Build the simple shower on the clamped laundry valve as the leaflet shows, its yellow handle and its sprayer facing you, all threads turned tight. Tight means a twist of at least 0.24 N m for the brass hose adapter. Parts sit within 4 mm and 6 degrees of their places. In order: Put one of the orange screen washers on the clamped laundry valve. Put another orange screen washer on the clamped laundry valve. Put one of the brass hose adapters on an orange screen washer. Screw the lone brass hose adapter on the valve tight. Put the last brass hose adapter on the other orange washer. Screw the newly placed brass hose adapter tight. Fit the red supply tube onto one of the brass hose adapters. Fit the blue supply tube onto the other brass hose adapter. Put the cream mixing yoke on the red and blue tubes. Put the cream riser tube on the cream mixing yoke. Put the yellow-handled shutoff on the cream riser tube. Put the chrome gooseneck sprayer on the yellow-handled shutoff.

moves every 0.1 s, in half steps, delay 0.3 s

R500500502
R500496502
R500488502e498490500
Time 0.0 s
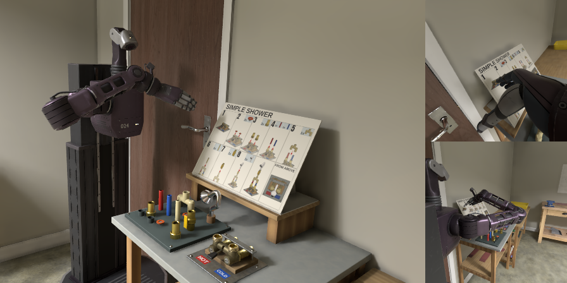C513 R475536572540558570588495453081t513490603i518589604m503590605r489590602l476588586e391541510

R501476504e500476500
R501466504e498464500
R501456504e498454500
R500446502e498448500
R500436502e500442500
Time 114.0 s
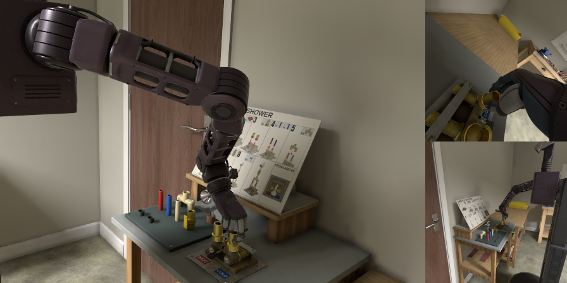C513 R519604454501600499556499417016t515524604i521553606m504552605r492536547l482535543e506513427

R499498506500494500500t500502500i500499500m499499500
R499498506500480500500t500498500i500502500m499502500
R499498506502460500500t500496500i500504500m500503500e505488495
R499500504502430500500t500492500i500509500m500508500r500499501l500499501
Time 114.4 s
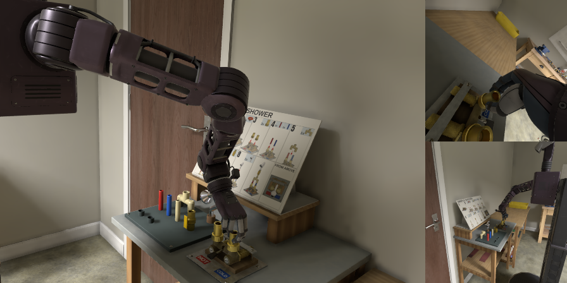C513 R519604454500600499555499417017t514523604i521553606m505552605r492536547l482535543e506513427

R499500504500404500500t499491500i500512499m501512500r500498503l500500502e509488455
R498500502500390500500t499494500i499508499r500498505l500498504e506504420
R496502501500388500500i499503499m501505500l500499502e498520392
R496508499502386500500l501498503e490522379
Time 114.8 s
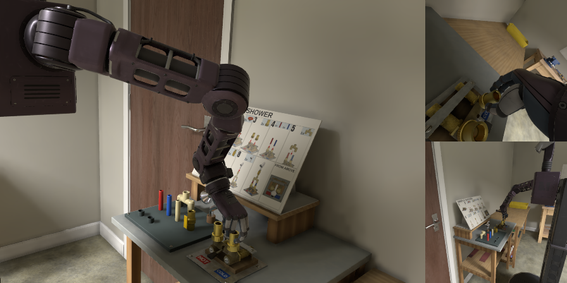C513 R519604454500600500574500433026t514519604i521558606m505557605r492536547l482535543e507511426

R498514500500386500500i499499500m500499500r500500502l501499503e482522384
R498518500500386500500e481510402
R500520500500386498500r500500502e483502427
R500518498502386500500r500500502l500500501e493488456
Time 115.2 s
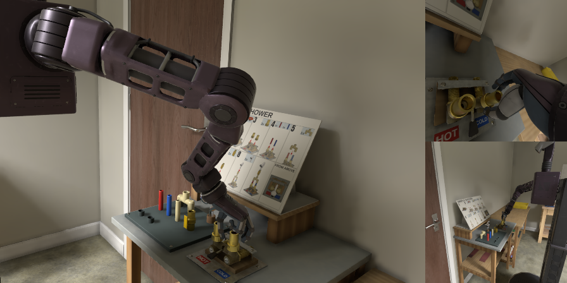C513 R518605454500600499600500502040t513514604i520566605m506566605r492534552l482533547e507513408

R500516498502392500500
R498510498500426500500
R498504498500468500500
hold
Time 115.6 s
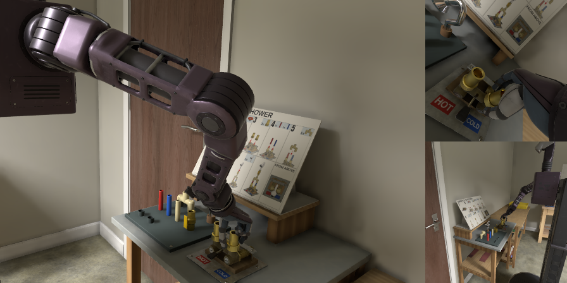C513 R518608454501600499571500571039t513513604i520565605m505565605r492534554l482532549e504514394

hold
hold
hold
hold
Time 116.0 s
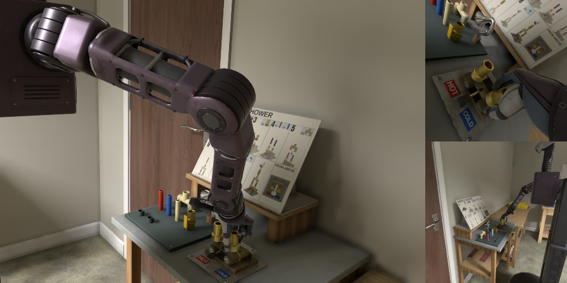C513 R518610454500600500544500590039t513513604i520565605m505565605r492534555l482532550e504513393

R502500502
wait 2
R498498500
hold
Rt499505500i500495500m500495500
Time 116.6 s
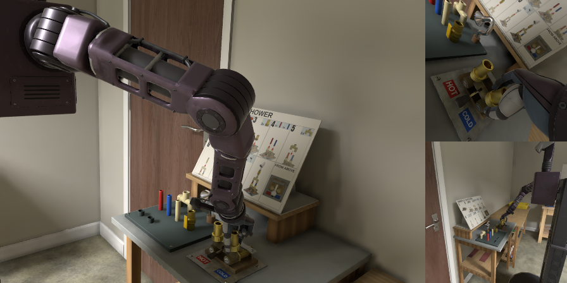C513 R518610454500600500545500590039t513513604i520565605m505565605r492534555l482532550e504513393

hold
Rm500495500
Rt500504500i500496500m500495500
Rt500504500i500496500m500495500
Rt500504500i500496500m500500499
Rt500499500i500498500m500501499
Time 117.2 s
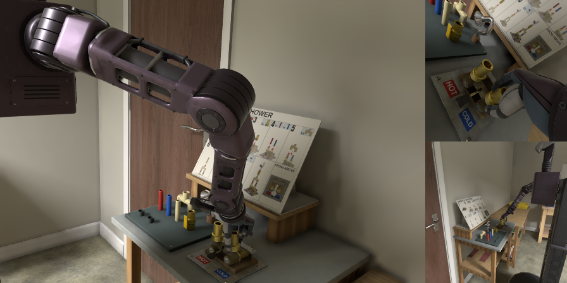C513 R518610454500600500545500590030t512518604i520561605m505561605r492534555l482532550e504513393

Rt501511498i500496499m500493498r500500499
Rt502522493i499491497m499487496r500500498l500501498
Rt502522493i499490497l501500498
R498498502500504500500t502522493i499490497m500488496r500500497l501500498
R498498502500520500500t502521493l501500498
R498498502500540500500r500500498
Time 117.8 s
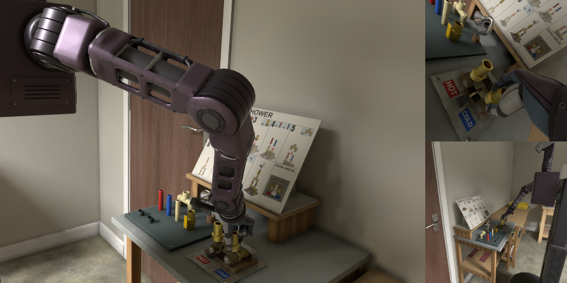C513 R519610454500600500545500590024t512521604i520557605m505558605r492534554l482533549e504513393

R498498502500554500500r500500498l500500498
R498498502500556500500e498512510
R498498502500558500500t504522492i498489497m499487495r500500498l500500498
R498498502500556498500t504521493i498490497r500500498
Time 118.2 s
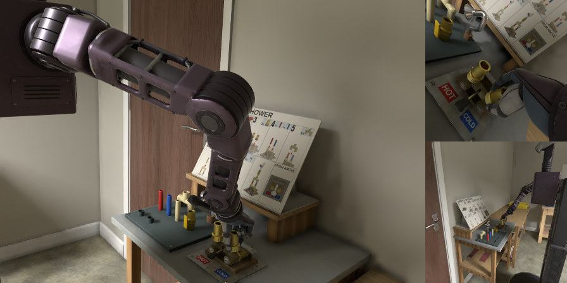C513 R519610454500600500559500580024t512521604i521557605m506558605r492534551l483533546e503513393

R498498502500550498500r500501498
R498498500500542500500m499487496l500501499
R498498500500538500500t506524492i498489497m499486495
R500498500500538500500t507527490i497487496m499484494r500501499e501510518
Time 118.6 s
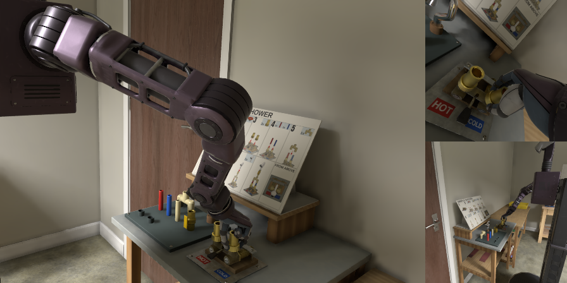C513 R519610454500600500585500552023t511521604i521557605m505558605r492533549l482533544e503516395

R500498498498538500500t508529488i497486496m500483493l500501499
R500498498498538500500
R498498498500540500500r499501499
R499498496500538498500t510530488l500501500
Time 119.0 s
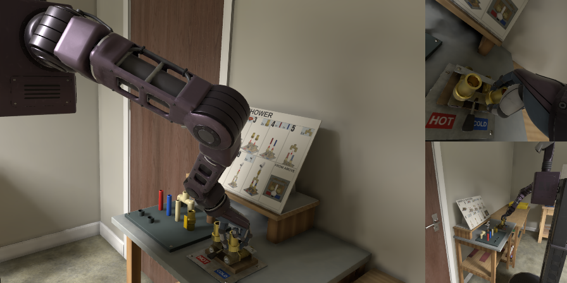C513 R519610454500600500596500528023t510522604i520556605m505558605r492535548l482534544e502519398

R499498496500526500500
Rt513530488i497486495r500501500
hold
Rt514530487
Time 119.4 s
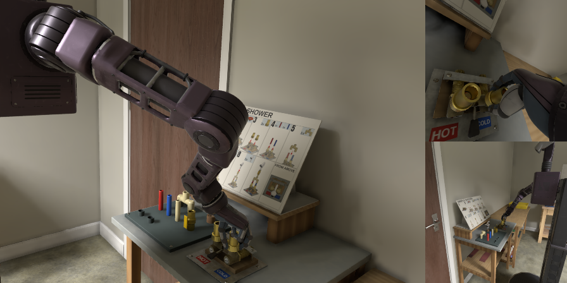C513 R519610454501600500600499504023t507522604i520556605m507558605r491536547l482535543e502522401

hold
R496498497498508500500
R496498497500522500500t515530487e502502514
R496498497500526500500
R498496502500518500500t515530487i497484494
hold
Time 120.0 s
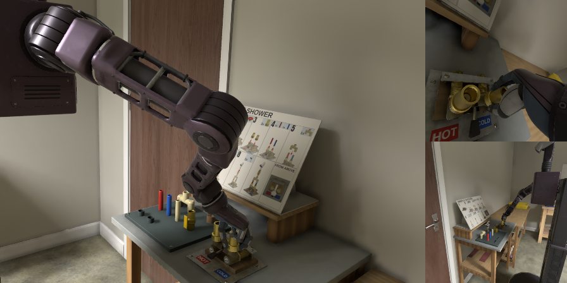C513 R519610454500600500600500501023t508522604i520557605m507558605r491536547l482535543e502523402

hold
hold
hold
hold
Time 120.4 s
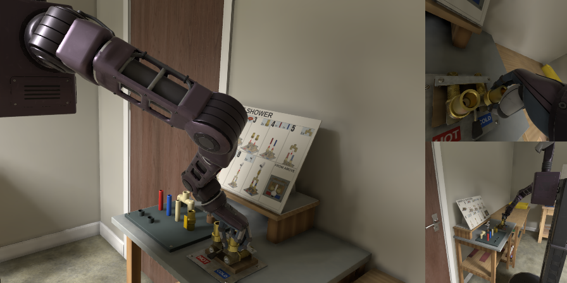C513 R519610454500600500599500489023t511522604i520558605m506557605r491536547l482535543e502523404

hold
R496496501
Rt507530487m499485494
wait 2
R496496499500516498500
R496496499500528498500
R496496499500524500500
hold
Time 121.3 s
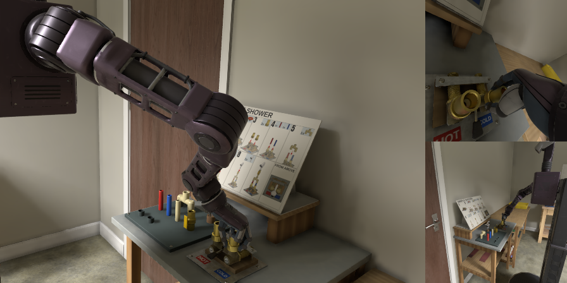C513 R519610454500600500599500489023t515522604i520557605m505557605r491536547l482535543e502523404

hold
R496496497500518500500
R496496497500530498500e501502520
R496496497500526498500
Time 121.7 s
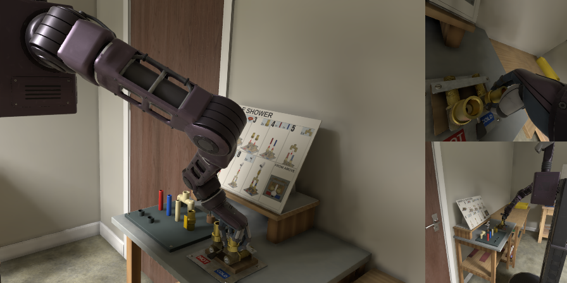C513 R519610454500600500597500477023t513522604i520557605m505558606r491536547l482535543e502525406

hold
hold
hold
hold
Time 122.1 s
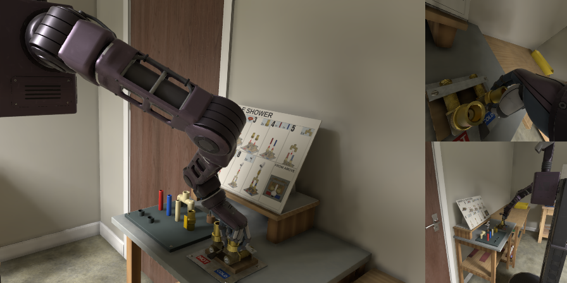C513 R519610454501600500594499466023t512522604i520558605m506558606r491536547l482535543e502525409

R498496500500516500500e508484526
R498496500500528500500e512478540
R498496502500524500500
hold
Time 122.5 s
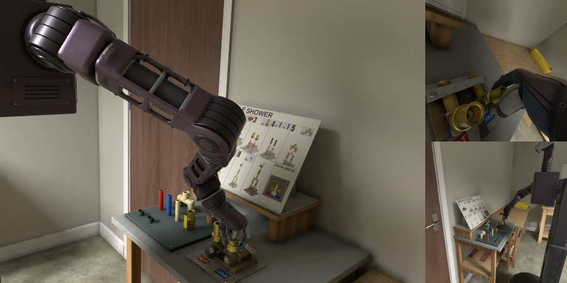C513 R519610454501600500593499465023t513522604i520558605m506558606r491536547l482535543e502525409

hold
hold
hold
R496496499498516500500e505488521
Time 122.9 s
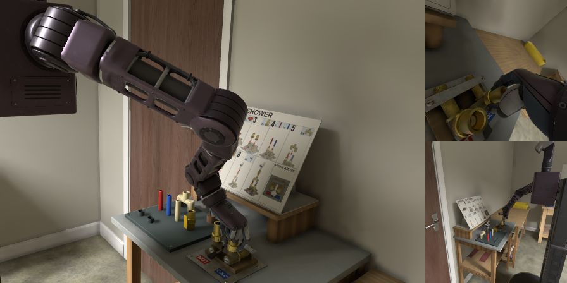C513 R519610454501600500588500453023t511522604i520558605m506558606r491536547l482535543e504522414

R496496499500528500500e507482535
R498496502500524500500
Rt512530487i498482494
hold
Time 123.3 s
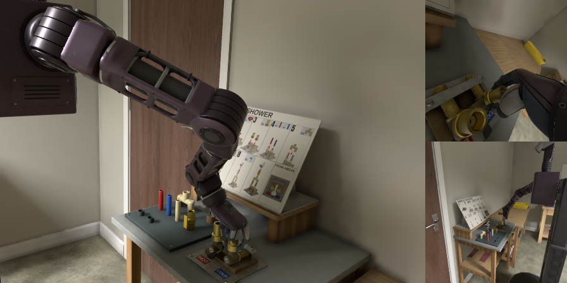C513 R519610453500600500587500451023t511522604i520558605m506557605r491536547l482535543e504522415

hold
R499496504500516500500e502494514
R499496504500526500500t514530487i496482494e502490527
R499496504500524500500
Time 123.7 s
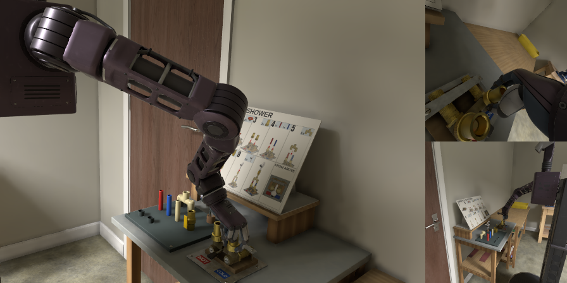C513 R519610453500600500582500443022t510522604i521558605m505556605r491536547l482535543e504520418

hold
hold
hold
R498496502500516498500e500496510
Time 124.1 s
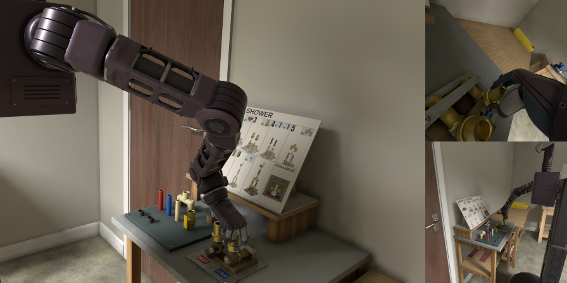C513 R519610453500600499575500434022t510522604i522557605m505556605r491536547l482535543e505519422

R498496502500526498500
R498496502500524500500e500496516
R498496502
hold
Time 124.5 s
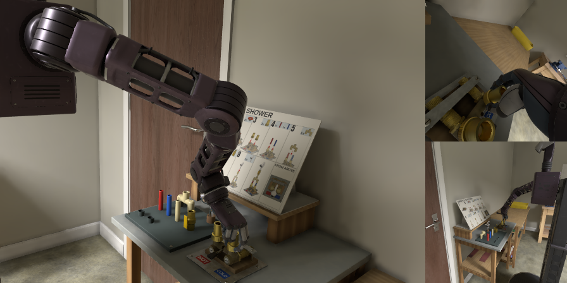C513 R519610454500600500573500431022t512522604i522557605m505556605r491536547l482535543e505519423

hold
hold
R496498499500516500500e499498508
R496498499500526500500
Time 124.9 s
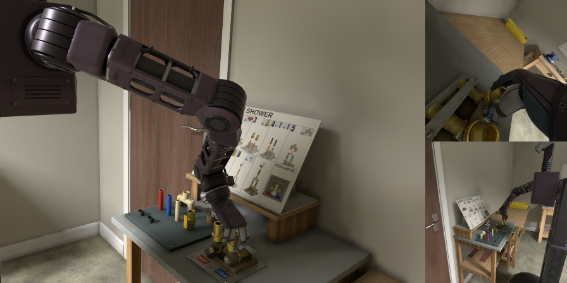C513 R519609454500600500566500425023t514522604i522557605m505557606r491536547l482535543e505519425

R496496499500524500500e500498514
Rt506528488m499484493
R490498498500504500500t498523490m499483492
Rt489516493i498490496m500485493
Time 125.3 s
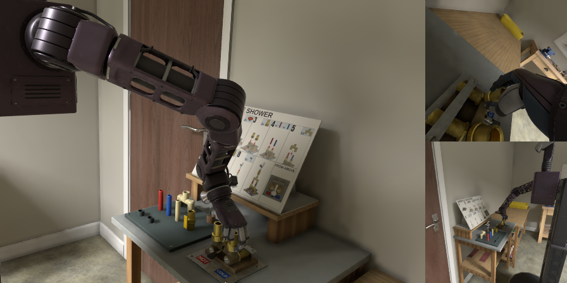C513 R519610454500600500558500418021t520523604i521556605m505557606r491536547l482535543e504518426

Rt489506498
R488490502t491502501i498494498m500490496
R494478499t490490505i499502500m500498498r500500502l501499503
R494468499t488476507i500510501m500507500r500497505l501498505e509476495
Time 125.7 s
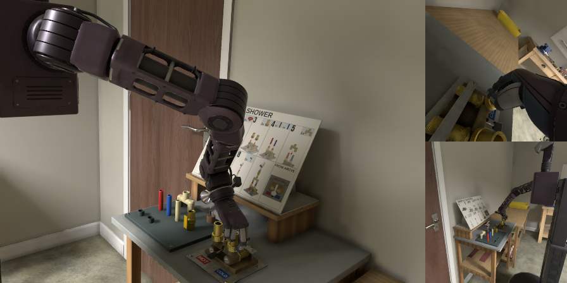C513 R520610454501600500555499417000t527543596i520551604m505554604r491536547l482535543e505518427

R490462500t488473507i501513502m501510501r500498504e510466500
R486464500t489475504e510464504
R488464498t489483501r500500502l500500501e511458508
R494464499t496495500l500500501e509462505
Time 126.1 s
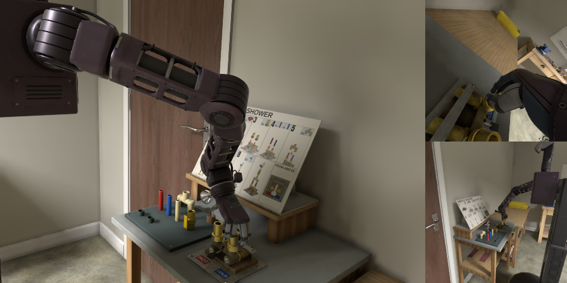C513 R520606454500600500555500416015t522530602i520556604m505557604r492535550l482534546e505516426

R496468501t500502500r500500502l500500501e508466503
R496476501r500500502l500500501
Rl500500501
Rr500500502
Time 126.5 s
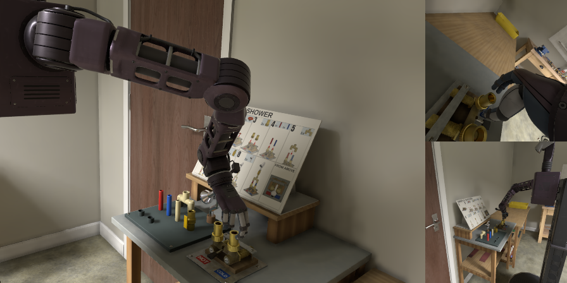C513 R519599454500600500555500417041t511510605i520564606m505564606r492534553l482533548e507508427

hold
hold
hold
hold
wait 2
